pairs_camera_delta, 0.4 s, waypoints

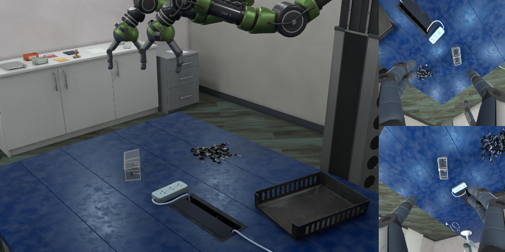R -228 -223 1591, 0 98 19, 99 -2 13, 100, tips 0 -59 146, 12 58 147, -12 58 147. L -93 -196 1432, -2 92 39, -99 -9 14, 99, tips 0 59 146, 12 -58 147, -12 -58 147. Camera 817, -2 -92 -39

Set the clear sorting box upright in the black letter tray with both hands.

R: position x=+2 y=+99 z=+41 grip=+1 thumb thumb_x=+0 thumb_y=+0 thumb_z=-1 index index_x=+0 index_y=+0 index_z=+0 middle middle_x=+0 middle_y=+0 middle_z=+0 | L: position x=+2 y=+99 z=+41 grip=+1 thumb thumb_x=+0 thumb_y=+1 thumb_z=+0 index index_x=+0 index_y=+0 index_z=+0 middle middle_x=+0 middle_y=+0 middle_z=+0
